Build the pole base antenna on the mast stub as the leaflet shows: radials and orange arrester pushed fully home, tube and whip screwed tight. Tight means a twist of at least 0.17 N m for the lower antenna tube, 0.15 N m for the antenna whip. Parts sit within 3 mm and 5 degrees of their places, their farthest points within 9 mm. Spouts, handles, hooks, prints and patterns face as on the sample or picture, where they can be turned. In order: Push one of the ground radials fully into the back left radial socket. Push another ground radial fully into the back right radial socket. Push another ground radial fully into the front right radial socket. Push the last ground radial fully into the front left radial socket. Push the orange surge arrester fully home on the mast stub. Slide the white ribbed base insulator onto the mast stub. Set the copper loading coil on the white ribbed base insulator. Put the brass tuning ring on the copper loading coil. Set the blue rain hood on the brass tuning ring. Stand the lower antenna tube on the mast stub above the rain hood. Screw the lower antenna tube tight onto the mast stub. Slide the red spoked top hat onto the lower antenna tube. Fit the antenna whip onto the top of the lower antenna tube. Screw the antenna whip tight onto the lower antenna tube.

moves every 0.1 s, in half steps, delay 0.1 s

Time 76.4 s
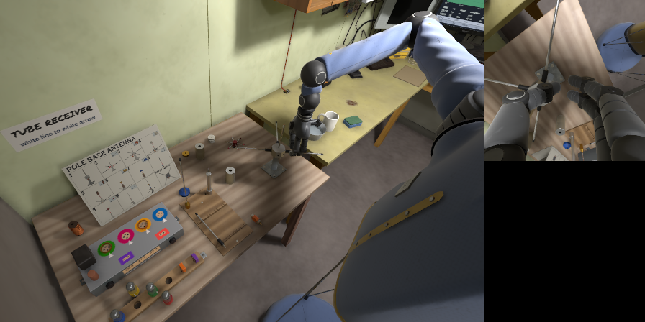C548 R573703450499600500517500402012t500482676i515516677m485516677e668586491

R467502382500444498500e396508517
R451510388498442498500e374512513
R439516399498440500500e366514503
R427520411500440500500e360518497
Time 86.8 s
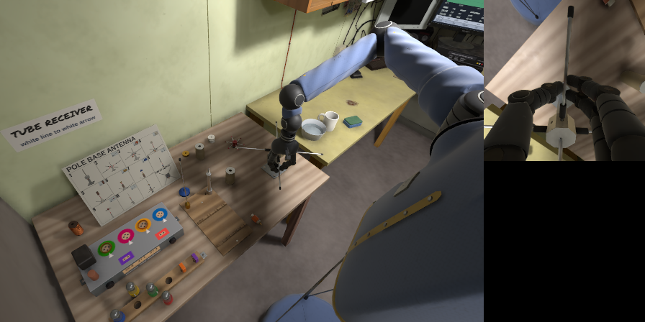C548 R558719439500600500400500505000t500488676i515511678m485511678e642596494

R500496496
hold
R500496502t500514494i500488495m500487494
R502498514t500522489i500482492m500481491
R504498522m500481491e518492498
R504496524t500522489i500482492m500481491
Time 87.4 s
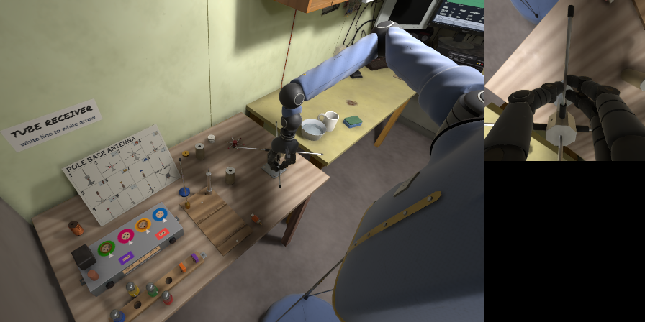C548 R558719441500600500400500505000t500489676i515511677m485510678e643596494

R502494524502500500500m500481491
R502490522t500520489
R500488516
R500486512
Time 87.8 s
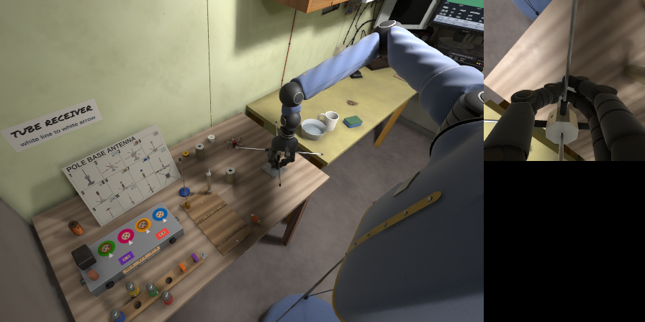C548 R559720445500600500400500505000t500494674i515506676m485506677e645595494

hold
hold
R500488516t500522487i500484492m500482491
R500490520
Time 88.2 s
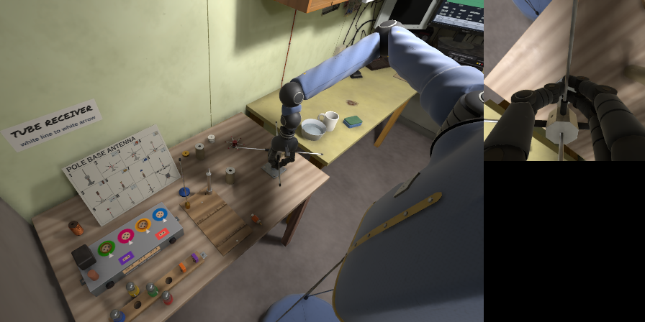C548 R559720445500600500400500505000t500494674i515506676m485506677e646596493

R500488520t500522487m500481491
Ri500484492
hold
hold
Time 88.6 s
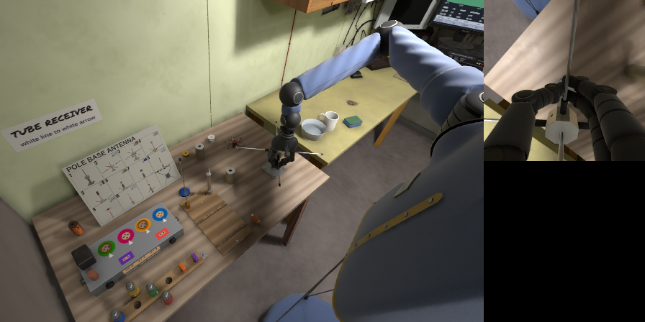C548 R559721446500600500400500504000t500495674i515505676m485508678e646596493

R500486512
R500488512
hold
hold
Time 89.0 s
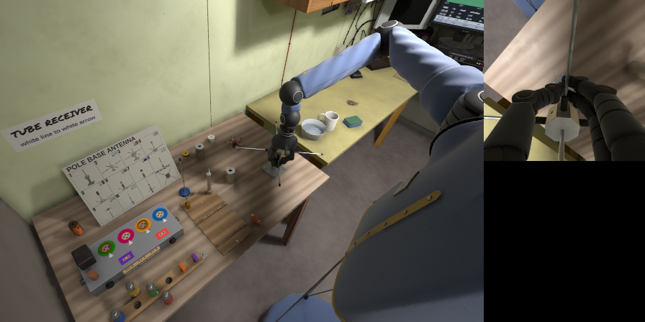C548 R559721448500600500400500505000t500496674i515504676m485507678e647596494

R500490512
R500490516
R500490516t500522487i500484492m500479489
hold
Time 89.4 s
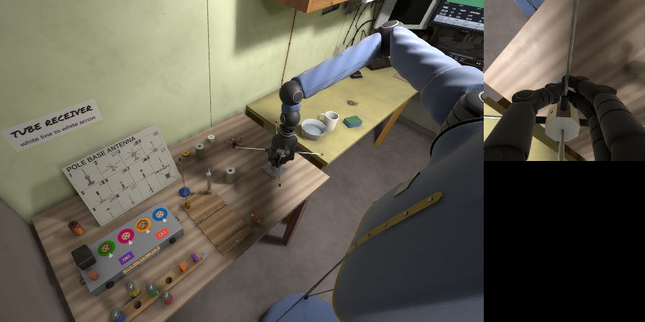C548 R559721449500600500400500505000t500496674i515504676m485507678e648596493

hold
R500492520
R500494524
hold
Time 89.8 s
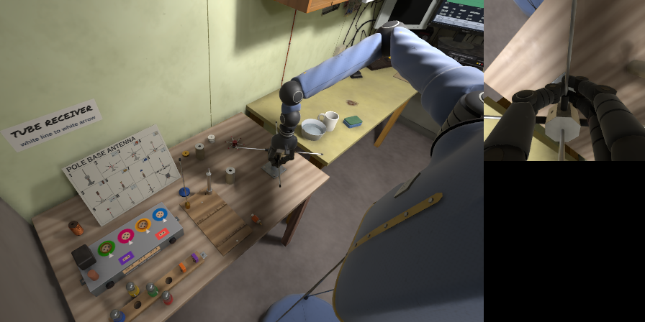C548 R559722449500600500400500505000t500496674i515504675m485506677e648596493

R498488518
Ri500484492
hold
Rt500517490i500488494m500485492
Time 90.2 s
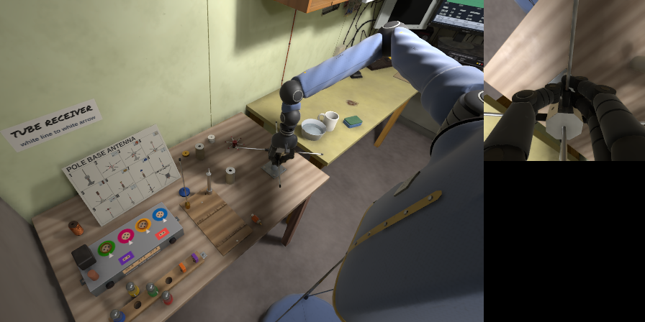C548 R560723452500600500400500505000t500495674i515504675m485505677e649596493

Rt500506497i500496498m500495498
R496484498t500499500i500501500m500501500
Rt500499500i500502500m500502500
R496482496t500498499i500503500m500503499
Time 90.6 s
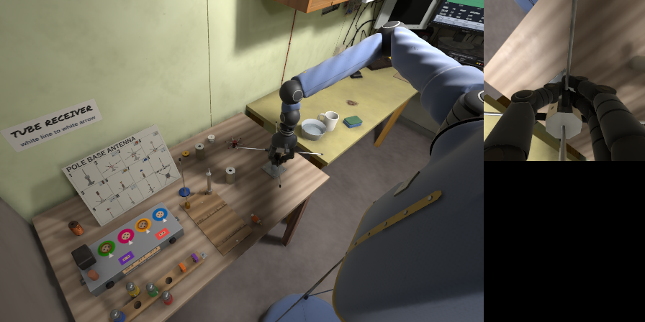C548 R559722452500600500400500505000t500493675i515504676m485506678e649596493

R496462494500496500500t500498499i500504500m500503499
R494438490500486500500t500489499i500515501m500513499
R486436476500458500500t500485498i500520500m500517498e492472502
R476452462500428498500t500486499m500515499e470474506
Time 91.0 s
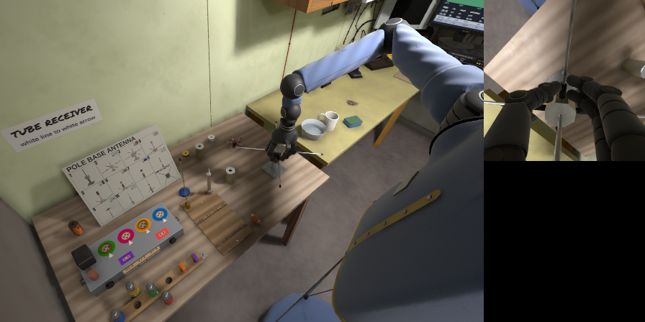C548 R558716451499600500400499501008t500483677i515513677m485515678e650593493

R472474458500414498500t500493501i500508501m500507501e454488502
R468486460500412498500i500500501m500500501e452494502
R470492460500410498500e454498502
R472496458500410500500e456498500
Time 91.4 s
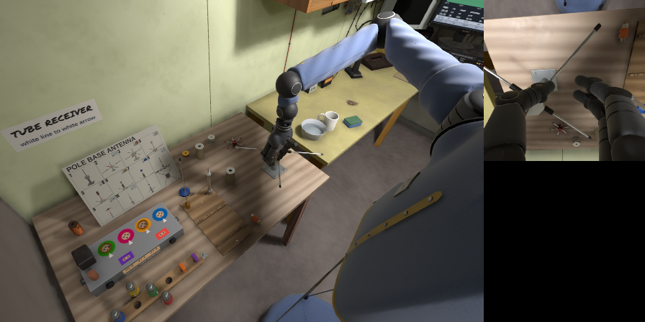C548 R552709442500600500423500437034t500471676i515527678m485528678e640589494

R472496456500412500500
R474500456500412500500
R474504456500412500500e456502498
R474506456500410500500e452500496
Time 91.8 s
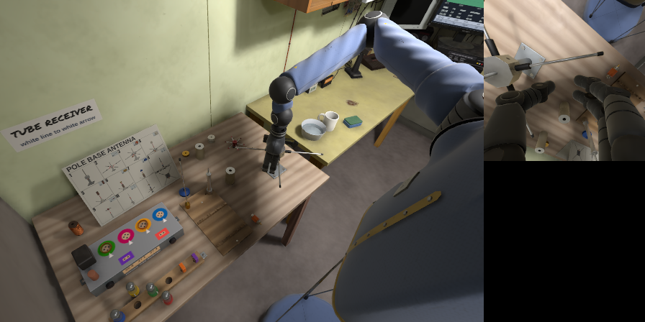C548 R546709433500600500480500402032t500472677i515526678m485527678e628589494

R476508456500412498500e452506496
R478514456500410500500e452508492
R478518454500410500500
R480520454500412500500
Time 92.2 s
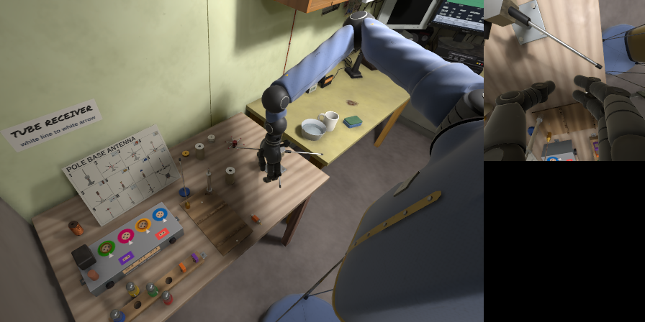C548 R540712424500600500546500411032t500472677i515526678m485527678e615589492

R484524452500410500500
R486528452500412500500e454516490
R484532452500412500500e448516486
R484534452500412500500e452522486
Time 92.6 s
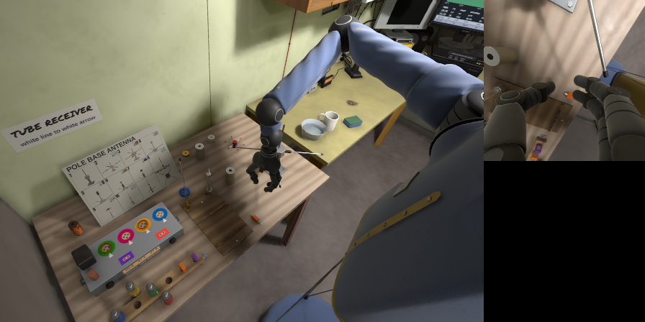C548 R537719414500600500592500460032t500472677i515526678m485527678e603593490

R488538450500410500500e452524484
R490540450500410500500e452526482
R490538450500410500500e454526482
R488538450500412500500e452526480
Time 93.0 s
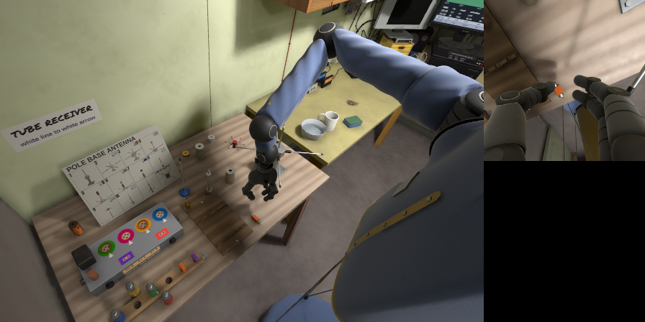C548 R534728404501600500596499527032t500472677i515526678m485527678e589597485

R488534454500422500500e456524480
R492530460500432500500e466520484
R494520470498448500500e480516488
R496514478498464500500e488510492
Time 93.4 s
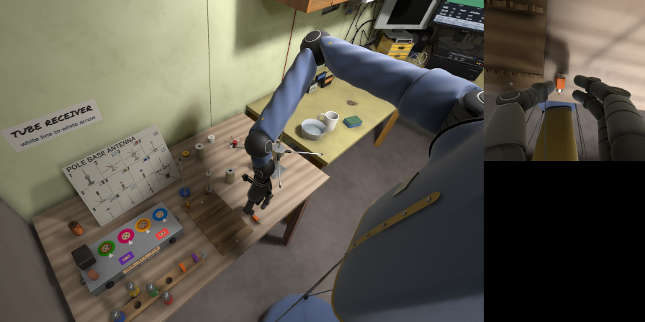C548 R532735395501600500567499575032t500472677i515526678m485527678e578603480

R498506488500482502500
R500500496500494502500
hold
hold
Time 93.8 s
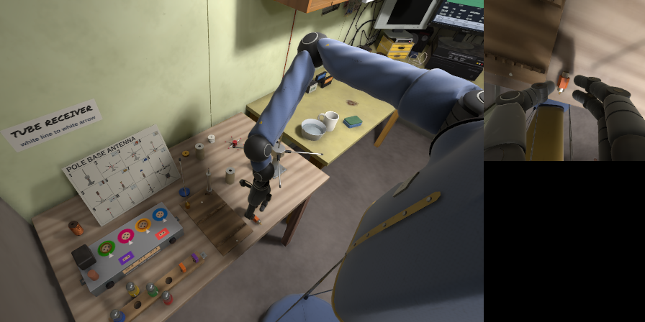C548 R531737393500600500557500583032t500472677i515526678m485527678e576604478

hold
R498514496500498500500
R498532496
R500542498502498500500
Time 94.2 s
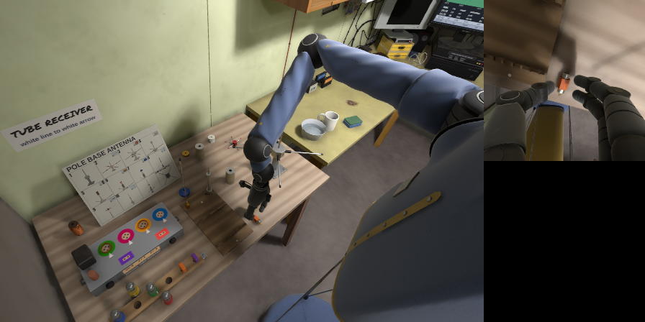C548 R531740393500600500556500583032t500472677i515526678m485527678e576605478

R500542500502498500500
R502536498
R502524496
R500510496
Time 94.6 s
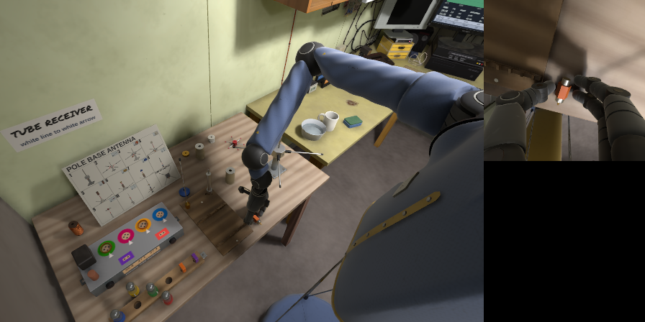C548 R531748393501600500555499583032t500472677i515526678m485527678e575611477

hold
R502504498
hold
Rt500504500i500495500m500495500
R502502498t500511500i500488500m500488500
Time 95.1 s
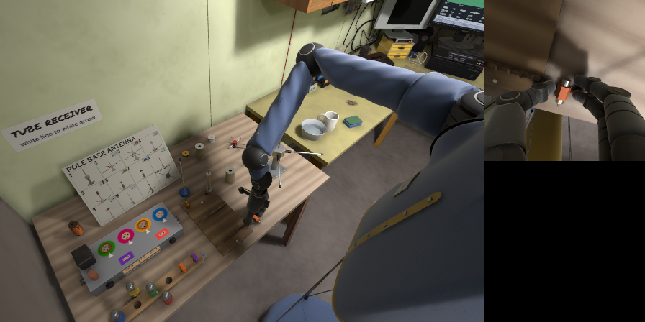C548 R531749393500600500555500583032t500472676i515526678m485527678e575612477

R500500498t500512500
Rt500507498i500494498m500494498
R502502498t500512494i500491495m500491495
Rt500518491i500487493m500486493
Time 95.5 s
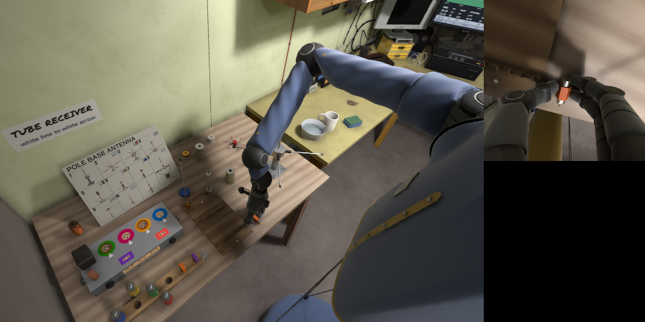C548 R530749393500600500555500584019t500478677i515519678m485520678e575612477

Ri500488495m500487495
Rt500519493i500488496
hold
Rt500518493
hold
R502498498502500498500
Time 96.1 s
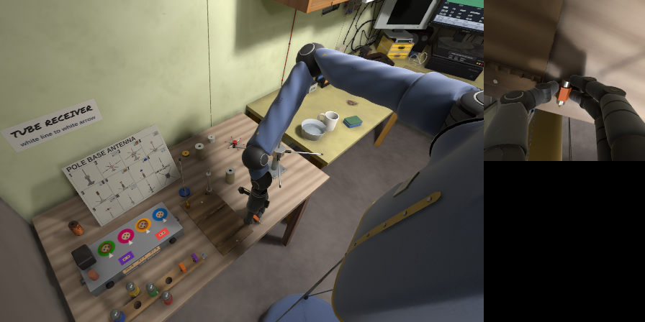C548 R530749393500600500555500583018t500479676i515518677m485519677e576612477

R500498496508500492500
R500492494514500486500
R506474494512506488500e450478478
R520454498506518496500e492468502
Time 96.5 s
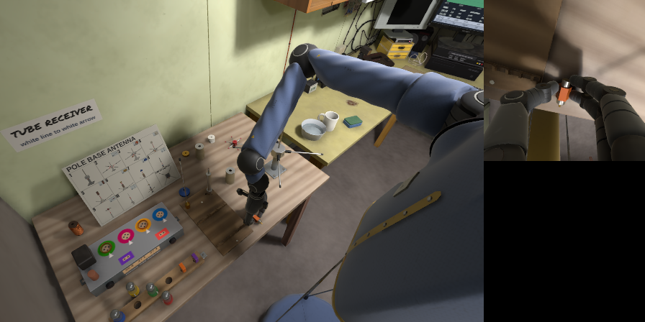C548 R531748393506600506555492583017t500479676i515518677m485519677e568612473

R554452502504546502500e538478526
R586460503504570506500e564494535
R598468503504582506500e576502537
R598474501504586506500e580506537
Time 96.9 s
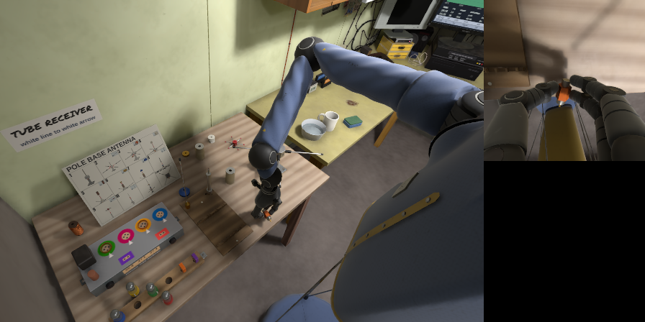C548 R544739394506600506583491555017t500479676i515518677m485519677e574607477

R596476501504586506500e580504533
R596476501504586506500e586502535
R588478505502584504500e592500533
R582478513502586504500e600494533
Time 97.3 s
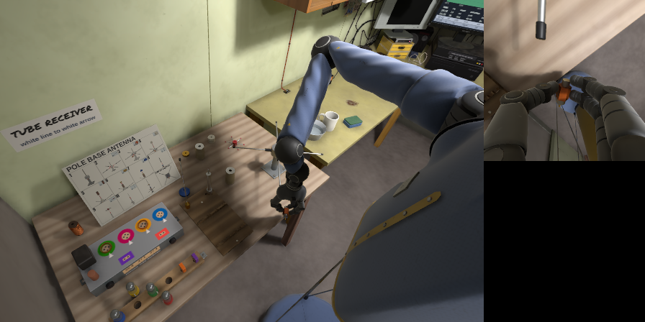C548 R563734395505600505600495501017t500479676i515518677m485519677e590608484

R570476525502586504500e608484531
R556476534502584504500e618476531
R540478546502584504500e624470527
R528476558502586504500e630464521
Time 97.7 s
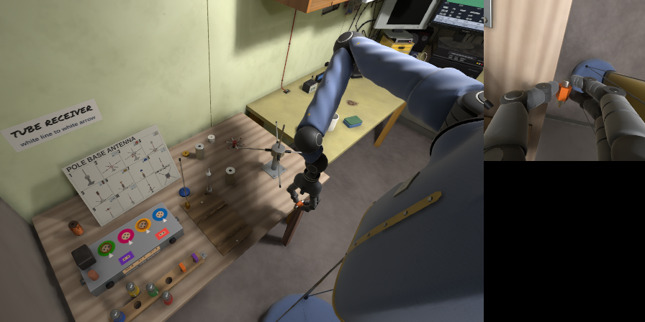C548 R580729402503600503575500434017t500479676i515518677m485519677e612605490

R513476568500586504500e634462513
R501476576500584502500e626462509
R495476584500586502500e618464501
R489476586502586504500e606468497
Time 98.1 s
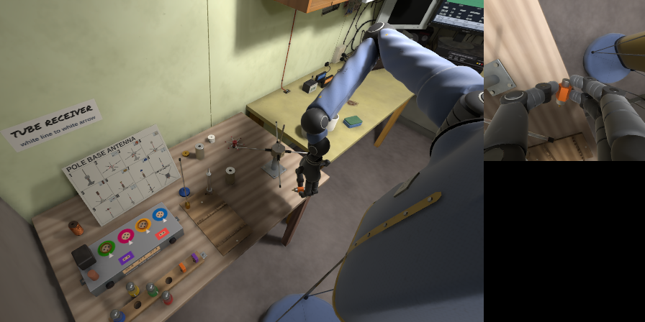C548 R582725416502600501527501404017t500479676i515518677m485519677e638598494

R487478586502582504500e594472495
R485476588500582502500
R483478584500572502500
R479482574500560502500
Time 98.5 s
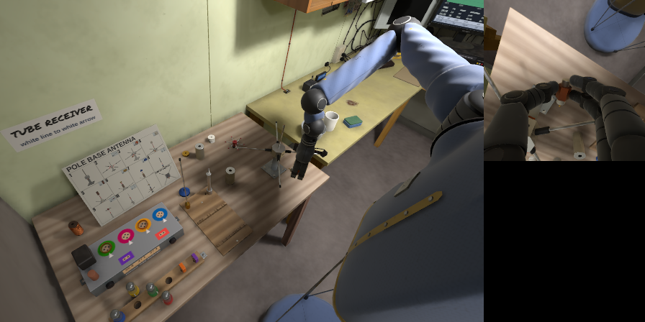C548 R579720438501600500457500410017t500479676i515518677m485519677e658591493

R478488556502538502500
R480492538502518500500
R488496518502508500500
hold
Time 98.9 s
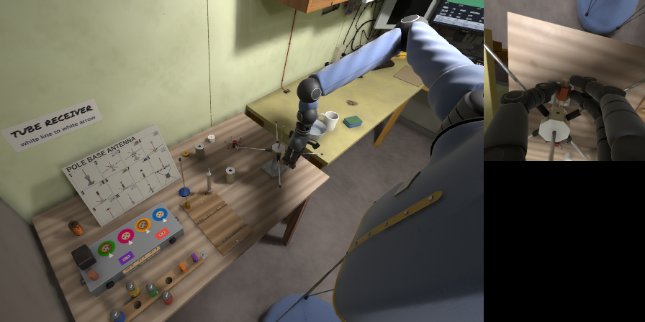C548 R574718449500600500436500423017t500479676i515518677m485519677e663589492

hold
hold
hold
hold
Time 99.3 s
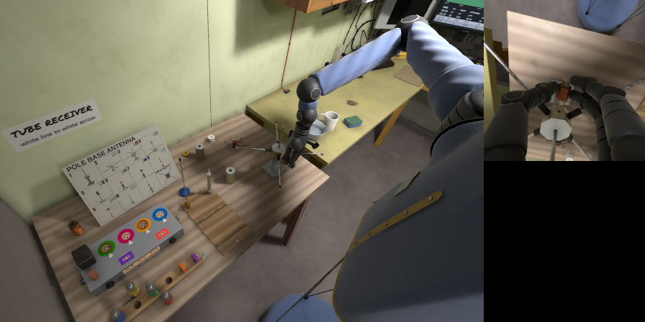C548 R574718450500600500436500424017t500479676i515518677m485519677e663590492

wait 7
R498496498
R498496500500496500500
R496496502
R494496504
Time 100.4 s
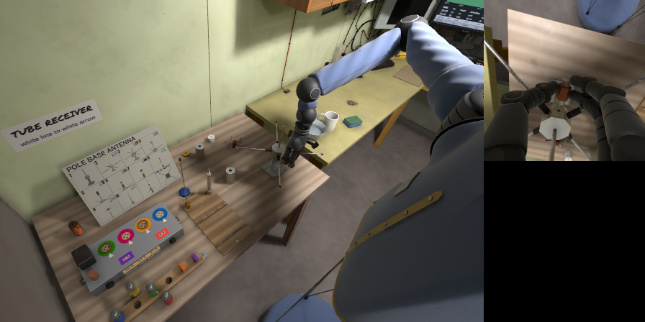C548 R574718450500600500437500422017t500479676i515518677m485519677e663589492

R494496506
R494496506e502494500
R494496504
R492496504
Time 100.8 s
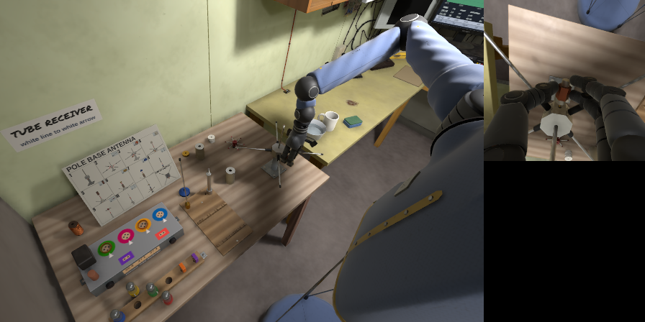C548 R572718452500600500437500422017t500479676i515518677m485519677e662589492

R494498504
hold
hold
hold
R496496502t500522490i500485495m500484494
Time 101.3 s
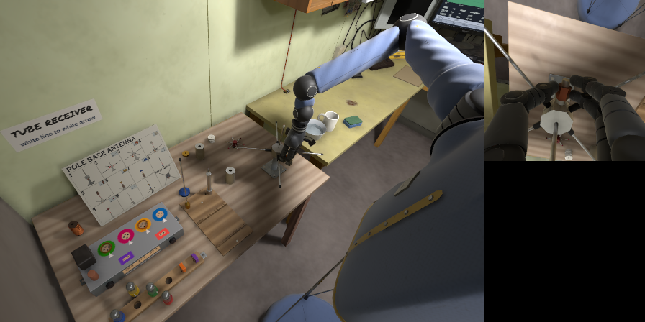C548 R571718453500600500437500422017t500479676i515518677m485519677e661588492

R490498508t500523489i500484494m500483493
R488498512t500524489
R486496512i500483494m500482494
R484496514t500523490
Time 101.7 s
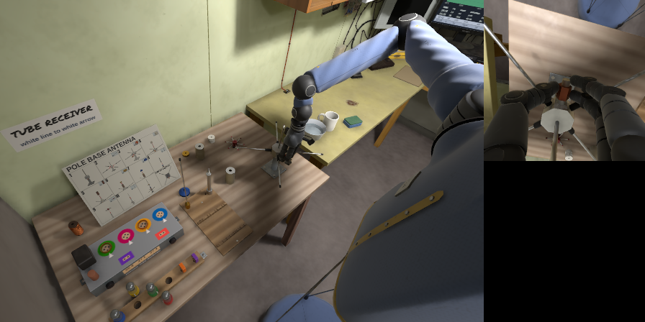C548 R571718454500600500437500422017t500479675i515519677m485520677e660589492

R484496516
R484498514
hold
hold
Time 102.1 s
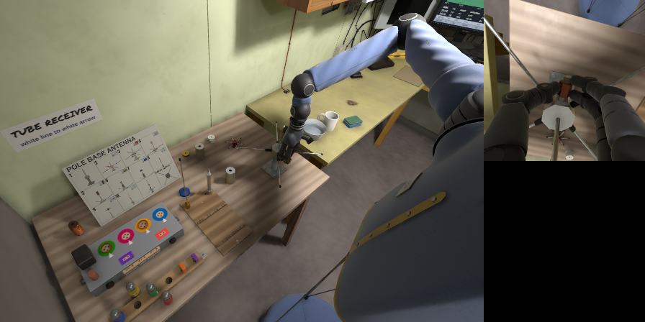C548 R570717455501600499437500422016t500482675i515520678m485520678e659588492

R492500506t500510496i500490497m500490497
R494500502t500499500i500499500m500499500
R496500500t500498500i500501500m500501500
R498500498500500502500t500498500i500503500m500503500
Rt500497500i500504500m500505500
R498496498t500492500i500509499m500510500
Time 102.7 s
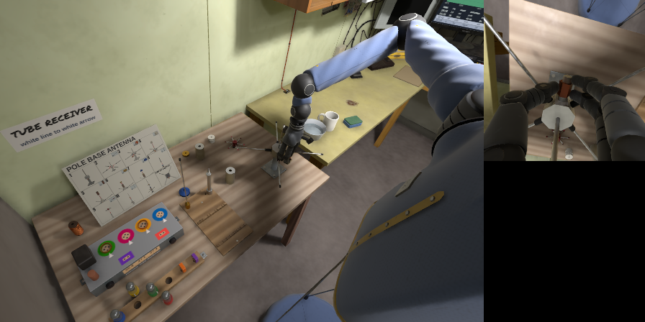C548 R570718455500600499437500422019t500479675i515522679m485521678e660589492

R496470496t500485501i500513499m500515500
R496438496t500489502i500509500m500517501e516474498
R498404496t500494501i500504500m500514501
R500380496m500502500
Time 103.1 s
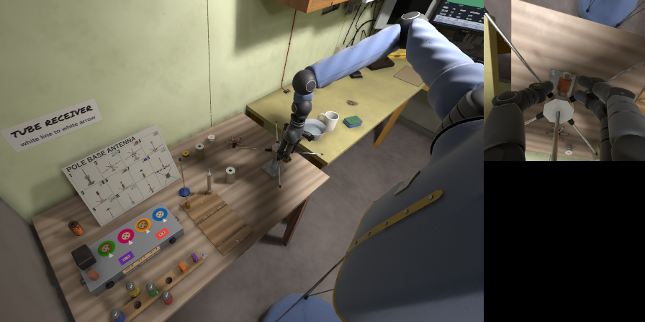C548 R569712455500600500437499422044t500467676i515533678m485533678e662586492

R500372498m500497500e526456492
R496370500500496500500e522452492
R478374510502480500500m500497500e506454496
R458386522504462500500e484454500
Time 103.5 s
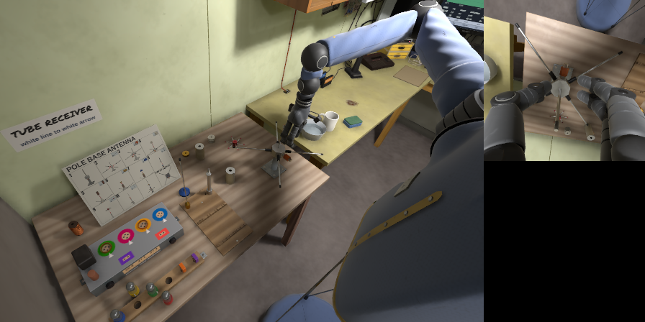C548 R569685455498600500438499422046t500465676i515533678m485535678e668576491

R434424537506440500500
R416466549510422502500e450478508
R410500553512414502500e440480507
R412522553514414502500e442492508
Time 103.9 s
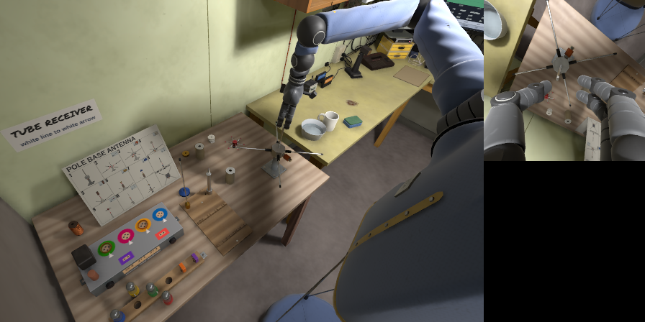C548 R556669464496600503476502403045t500465676i515533678m485534678e660568491

R416542551514418502500e444508508
R420556547516420502500e440514505
R418568549518418500500e436518505
R418576549518420500500e438530505
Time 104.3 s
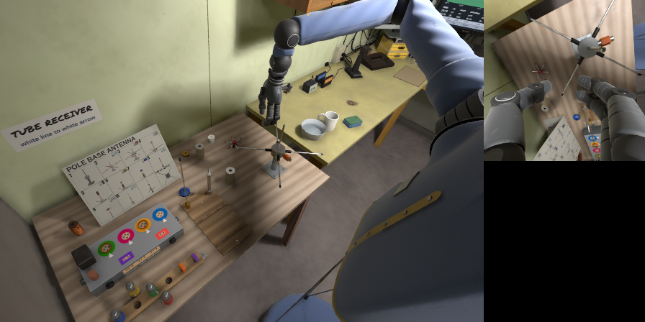C548 R537678476492599508537511408045t500465676i515533678m485534678e645567493

R418580549518420500500e438534503
R418582549520420498500e436532501
R420580549522422496500e428528497
R418580549522422496500e426530495
